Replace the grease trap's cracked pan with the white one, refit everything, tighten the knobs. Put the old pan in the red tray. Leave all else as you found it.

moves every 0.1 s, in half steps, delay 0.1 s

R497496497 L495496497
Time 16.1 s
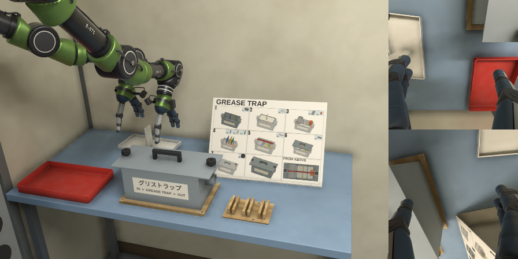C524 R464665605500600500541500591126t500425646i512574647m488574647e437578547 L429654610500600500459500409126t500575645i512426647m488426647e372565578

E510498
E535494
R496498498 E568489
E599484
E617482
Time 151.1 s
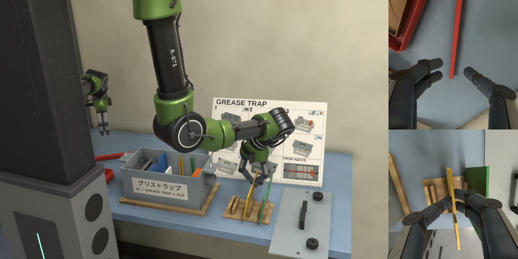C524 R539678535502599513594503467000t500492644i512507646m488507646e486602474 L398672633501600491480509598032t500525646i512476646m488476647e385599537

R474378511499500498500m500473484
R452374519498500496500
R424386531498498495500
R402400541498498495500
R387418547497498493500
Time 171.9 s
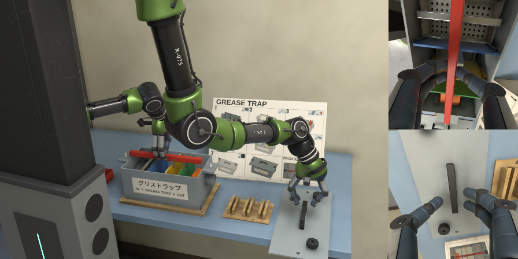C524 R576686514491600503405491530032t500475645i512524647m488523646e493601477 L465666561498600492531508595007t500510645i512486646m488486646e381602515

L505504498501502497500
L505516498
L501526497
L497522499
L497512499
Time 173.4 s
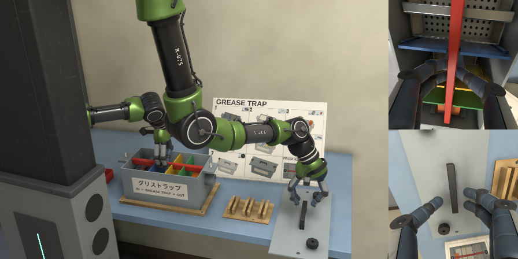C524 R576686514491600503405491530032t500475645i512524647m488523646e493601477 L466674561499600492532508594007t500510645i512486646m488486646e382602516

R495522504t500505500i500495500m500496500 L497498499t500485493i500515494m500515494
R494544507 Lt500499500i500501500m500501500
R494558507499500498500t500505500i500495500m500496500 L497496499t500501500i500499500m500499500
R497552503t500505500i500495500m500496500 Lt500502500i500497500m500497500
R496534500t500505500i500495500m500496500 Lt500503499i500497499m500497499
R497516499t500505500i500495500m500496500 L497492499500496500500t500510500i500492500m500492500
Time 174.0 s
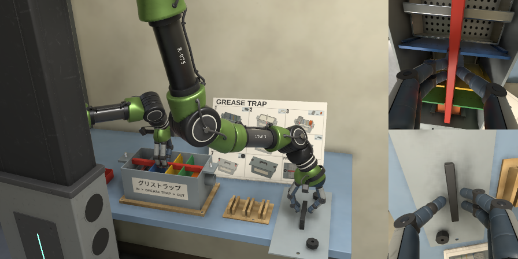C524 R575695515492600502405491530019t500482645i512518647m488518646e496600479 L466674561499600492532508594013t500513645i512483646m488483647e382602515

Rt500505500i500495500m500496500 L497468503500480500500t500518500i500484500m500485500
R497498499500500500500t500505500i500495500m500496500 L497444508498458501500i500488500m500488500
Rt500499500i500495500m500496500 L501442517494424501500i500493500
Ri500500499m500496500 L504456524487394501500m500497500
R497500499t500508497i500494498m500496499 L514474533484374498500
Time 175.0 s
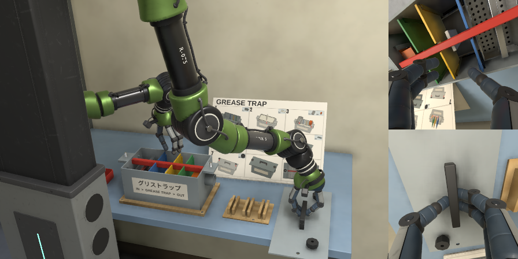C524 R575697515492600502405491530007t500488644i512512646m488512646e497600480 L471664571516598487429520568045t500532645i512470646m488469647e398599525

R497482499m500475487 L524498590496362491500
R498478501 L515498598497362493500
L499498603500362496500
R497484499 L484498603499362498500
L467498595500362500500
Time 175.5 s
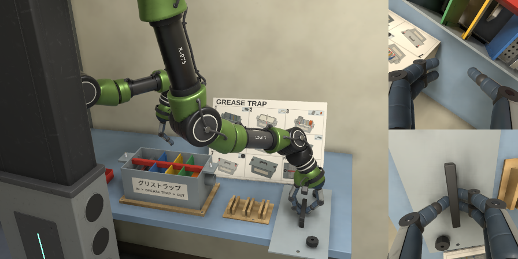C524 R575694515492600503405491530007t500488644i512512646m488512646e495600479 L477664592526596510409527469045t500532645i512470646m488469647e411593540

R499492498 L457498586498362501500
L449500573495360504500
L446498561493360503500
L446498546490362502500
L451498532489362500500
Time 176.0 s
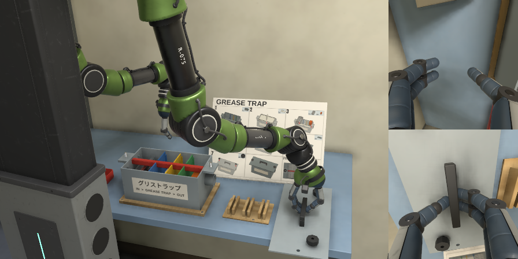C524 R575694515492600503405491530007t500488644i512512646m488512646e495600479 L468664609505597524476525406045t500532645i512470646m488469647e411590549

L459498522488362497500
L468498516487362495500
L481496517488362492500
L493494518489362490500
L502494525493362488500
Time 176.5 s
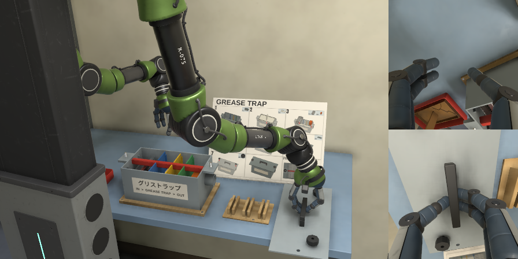C524 R575694515492600503405491530007t500488644i512512646m488512646e495600479 L461664614489599512566516427045t500532645i512470646m488469647e406591550

L507496532495362485500
L511496545498362486500
L512496553501362488500
L509496566503364492500
Rt500531481i500472485m500474486 L506498569504374494500
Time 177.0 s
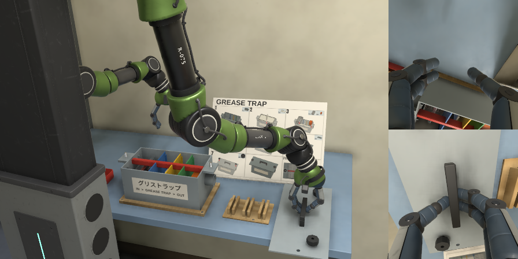C524 R575694515492600503405491530007t500488644i512512646m488512646e495600479 L463663622492600498598508515045t500532645i512470646m488469647e403592549

L504498553505412496500
L500498530505452498500
hold
hold
hold
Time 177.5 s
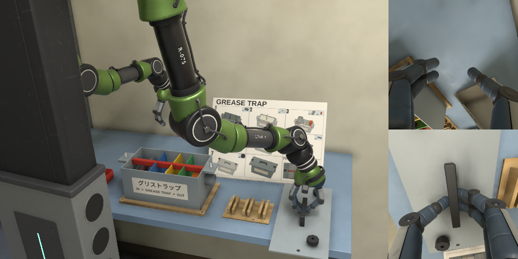C524 R575694515492600502405491530007t500488644i512512646m488512646e495600479 L464663630496600496580506560045t500532645i512470646m488469647e405591551

hold
R497452499 L497498499
R492412501
R460390518500498500500
R424394535500496500500
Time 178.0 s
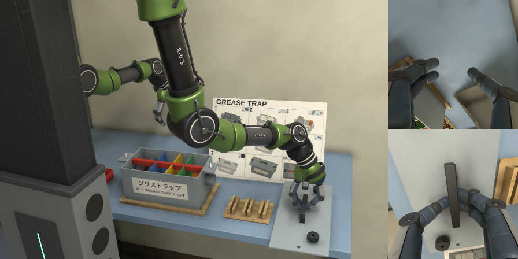C524 R575686516492600503405492530007t500488644i512512646m488512646e491601476 L464663630495600497580506560045t500532645i512470646m488469647e405591550

R393406549500490500500
R381412556500484500500
R375418559501474502500
R375422559499464503500
R374430557499454503500
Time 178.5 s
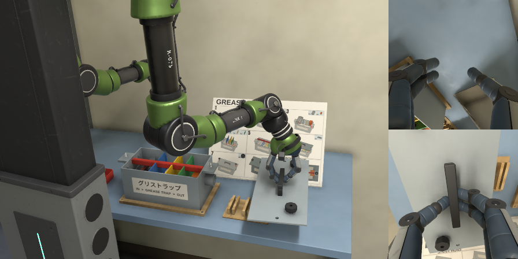C524 R556669525493600502403492523007t500488644i512512646m488512646e480602469 L464663630495600497580505560045t500532645i512470646m488469647e405591551

R372436556499448503500
R371444554501442502500
R369450555501438502500t500530482
R368460553501436502500
R368470553499436503500
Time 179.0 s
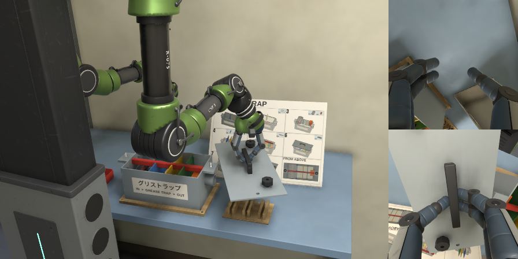C524 R530656536492600498401492487007t500488644i512512646m488512646e476601459 L464663630495600497580505560045t500532645i512470646m488469647e405591551

R367480551499436503500
R367486549499434503500
R366492548499434503500
R366496548501434502500
R366498548501436502500
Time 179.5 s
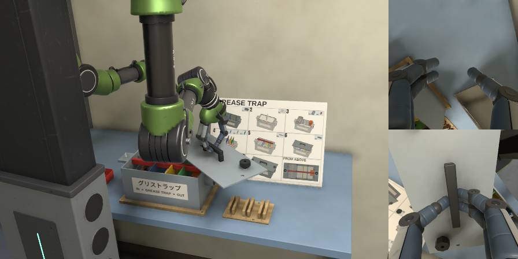C524 R501652548494600493420491441007t500488644i512512646m488512646e480601456 L464663630495600497580505560045t500532645i512470646m488469647e405591551

R367500545501436502500
R367502545499436503500
R371506543499438503500
R390520537499446503500
R412532529501458502500
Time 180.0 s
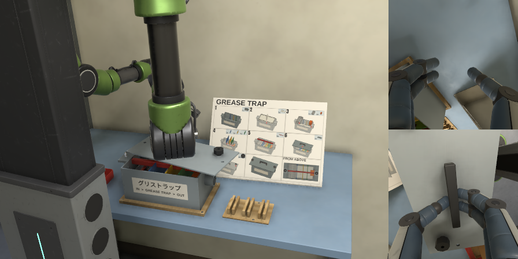C524 R477653556497599490450490414007t500488644i512512646m488512646e483601461 L464663630495600497580505560045t500532645i512470646m488469647e405591551

R444530518501474502500
R471518508501486502500
hold
hold
hold
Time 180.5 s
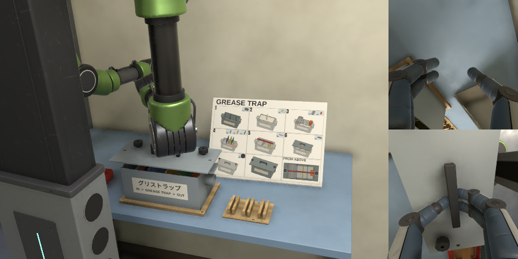C524 R466658560499599490468490406007t500488644i512512646m488512646e483602466 L464663630495600497580505560045t500532645i512470646m488469647e405591551

hold
hold
R499498498503500501500
R502500499
R501510497
R501516497502500499500
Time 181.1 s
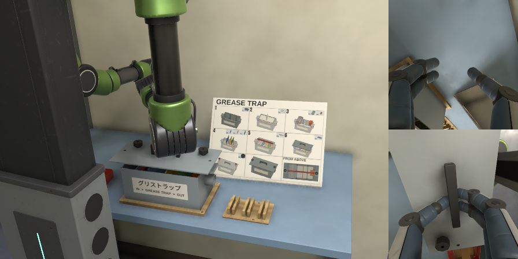C524 R466658561498600491468490406007t500488644i512512646m488512646e483602465 L464663630495600497580505560045t500532645i512470646m488469647e405591551

R501516497
Rt500530483m500473485
hold
hold
hold
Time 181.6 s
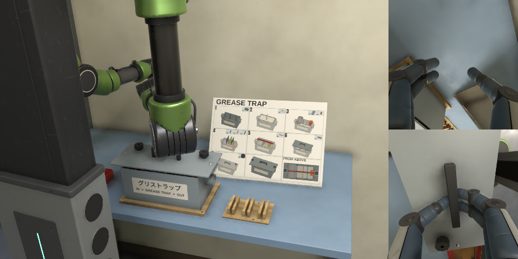C524 R466661561498600491468491406007t500488645i512512646m488512646e483601465 L464663630495600497580505560045t500532645i512470646m488469647e405591551

hold
hold
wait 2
R499506498
R500514496
R500514496
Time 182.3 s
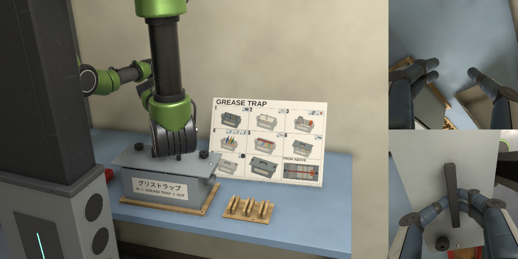C524 R466662561498600491468491406007t500488645i512512646m488512646e483601465 L464663630495600497580505560045t500532645i512470646m488469647e405591551

hold
R499500498
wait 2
R499502498t500516493i500485494m500486494 L476474510t500508500i500491500m500492500
R499500498t500499500i500499500m500499500 L456454519
Rt500498500i500501500m500501500 L456454519m500493500
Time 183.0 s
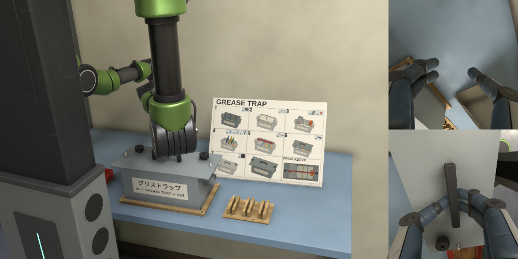C524 R466663560498600491468491406008t500487645i512512646m488512646e483601465 L462661631495600497580505560052t500535645i512466646m488466647e403592550

Rt500498500i500502500m500502500 L472472510
Rt500497500i500503500m500503500
R500496500t500492500i500509500m500508500
R499476498t500483500i500517500m500517500
R499454498t500478500i500522499m500522500
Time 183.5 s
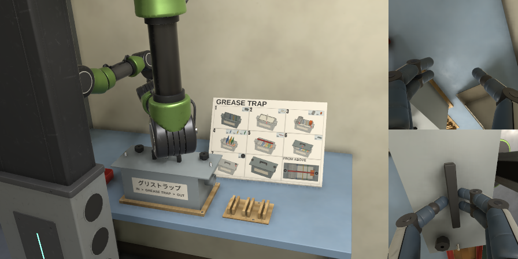C524 R466663560498600491468491406017t500482645i512517647m488517646e483602465 L458657633496600497580505560061t500539645i512461646m488461647e402592550

R498440496i500517499
R499440498i500510500
R499456498t500496500
hold
Ri500501500
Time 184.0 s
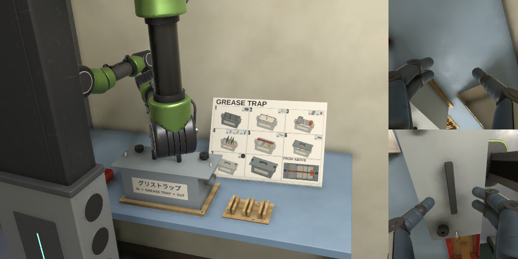C524 R466652560498600491468491406061t500460645i512538647m488538646e483601465 L458657633495600497580505560061t500539645i512461646m488461647e402592550

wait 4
L501498497
hold
hold
B496499501
B488496503
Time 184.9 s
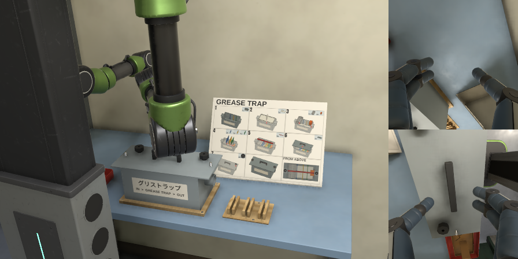C524 R466652560498600491468491406062t500460645i512539647m488538646e483601465 L458657633495600497580505560061t500539645i512461646m488461647e402592550

B475492506
L498492490 B463488509
B452484511
B445482513
B441480514
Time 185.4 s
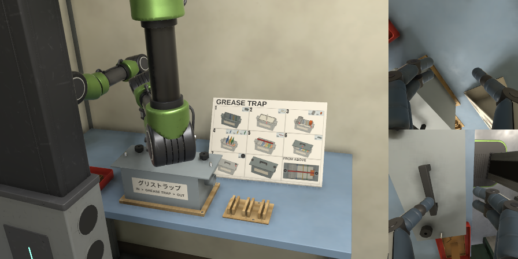C524 R462652546499600491470491405062t500460645i512539647m488538646e482601450 L452657619496600497578506562061t500539645i512461646m488461647e398593533

B441480514
B444481514
B449483513
B457486511
B468489508
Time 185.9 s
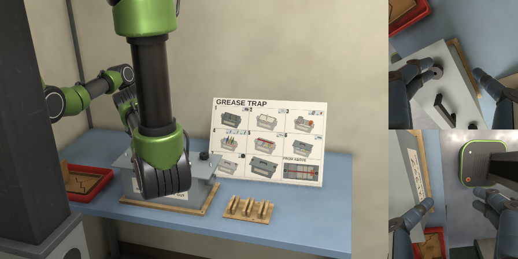C524 R456652515499600491475491403062t500460645i512539647m488538646e480602422 L443656587496600497575505566061t500539645i512461646m488461647e393592501

B481494505
hold
hold
hold
hold
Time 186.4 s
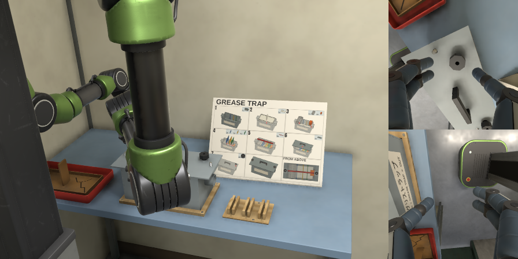C524 R455652506499600491477491403062t500460645i512539647m488538646e480602413 L440656578496600497574505567061t500539645i512461646m488461647e392592491

hold
hold
hold
hold
hold
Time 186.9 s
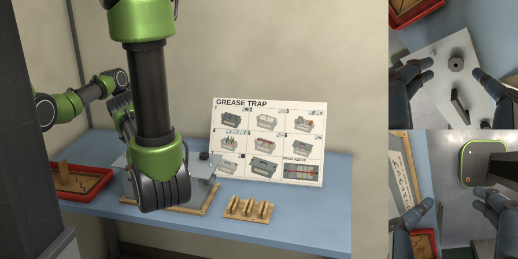C524 R455652506499600491477491403062t500460645i512539647m488538646e480601413 L440656578496600497574505567061t500539645i512461646m488461647e391592490

hold
hold
hold
hold
R523496524500502500500
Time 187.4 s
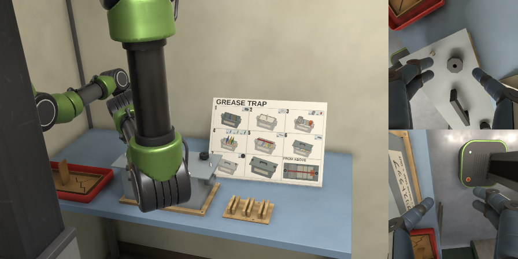C524 R455652507499600491477491403062t500460645i512539647m488538646e480602414 L440657579496600497574505567061t500539645i512461646m488461647e391592491

R548494556502506499500
R576490591502510499500
R591488611502514499500
R601486622504516501500
R606486625504518501500
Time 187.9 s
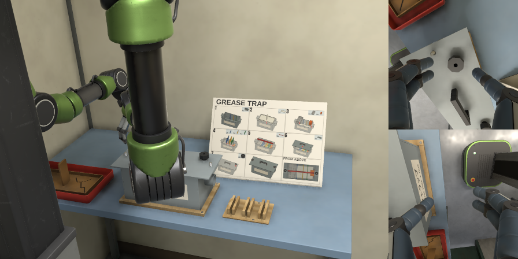C524 R465651519499600491472491404062t500460645i512539647m488538646e478602422 L440657578496600497574505567061t500539645i512461646m488461647e392592491

R608488624504520499500
R608490622504520499500
R606498623506518498500
R602508618506516498500
R583530597504512499500
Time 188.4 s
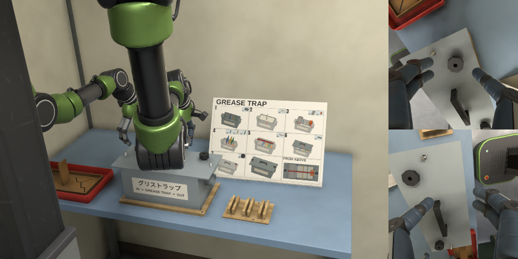C524 R489650548497600494459493409062t500460645i512539647m488538646e480596451 L440657578496600497574505567061t500539645i512461646m488461647e391592490

R558546567504510499500
R530542534
hold
hold
hold
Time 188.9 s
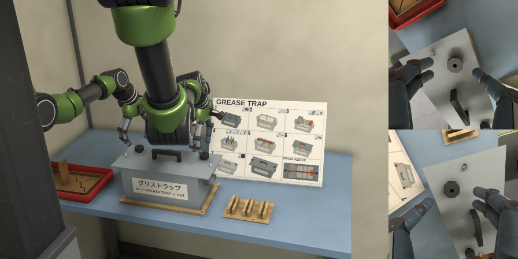C524 R499656559497600495454494411062t500460645i512539647m488538646e483592460 L440657578496600497574505567061t500539645i512461646m488461647e391592490

hold
hold
R500500500
R500500500500502500500t500504501i500496500m500496501 L502500499t500496500i500504500m500504500
R504506499499510498500t500512501i500488500m500488501 L506506498500498500500t500488500i500512500m500512500
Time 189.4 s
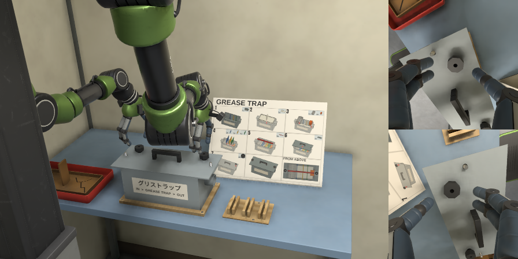C524 R498657559497600496454495411062t500460645i512539647m488538646e483592460 L440657578496600497574505567061t500539645i512461646m488461647e391592490

R508516497499520498500t500512500i500488500 L510514499m500512500
R506530498499524498500t500512500i500488500m500488500 L508528499500496500500t500488500i500512500m500512500
R504542499500520500500t500512500i500488500m500489500 L506540500t500489500i500511500m500512500
R501544497500514500500t500510497i500493498m500493498 L502544499t500496499i500502500m500503499
R501540497t500503500i500497500m500497500 L499538498t500485495i500511497m500512496
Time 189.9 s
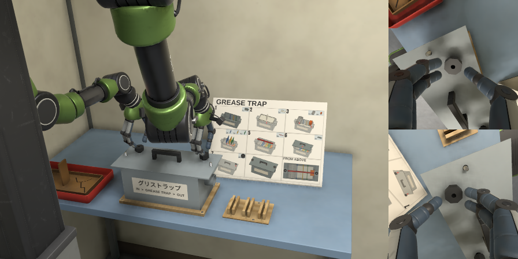C524 R499662559497600495443495418028t500477646i512522647m488522647e483591462 L441662579496600496573506568028t500523645i512477646m488478647e393591492

R499524496t500506498i500496499m500495499 L499524496t500499500i500502500m500501500
R499516496i500494499m500494499 Lt500496500i500504500m500505500
Rt500507498 Lt500496500i500504500m500506500
Rt500508498i500493498m500494498 Lt500493498i500505499m500506499
Rm500493498 Lt500492497i500506498m500507498
